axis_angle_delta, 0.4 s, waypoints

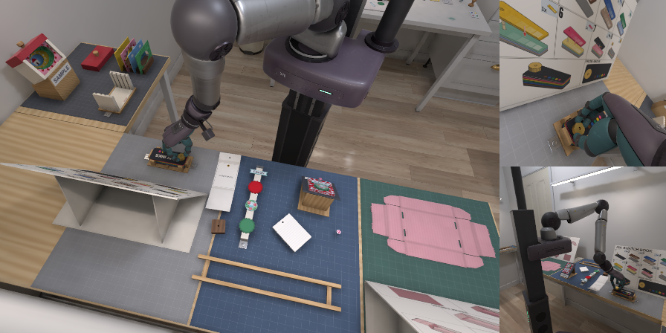R 358 -265 911, 0 0 -100, 77 -63 0, 16, tips 14 30 124, 24 60 126, 6 61 125, -9 41 57, -21 41 52. Base. Camera 712 164 1644, -50 -24 -83, -49 87 4

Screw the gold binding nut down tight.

position: -0.1 0.0 0.0; rotation: -0.01 0.00 -1.00 48.4; gripper: 0.0; thumb: 0.2 1.1 -0.2; index: -0.1 -0.6 -0.2; middle: 0.0 -0.3 -0.1; ring: 0.0 0.0 0.0; little: 0.0 0.0 0.0
base: 0.0 0.0 0.0
